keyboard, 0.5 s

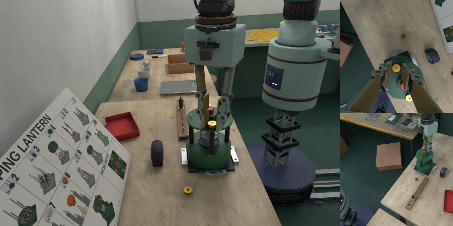R 95 344 562, 0 100 0, -86 0 52, 31. Base. Camera 525, -3 49 87, 100 6 0

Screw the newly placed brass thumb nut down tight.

> q44
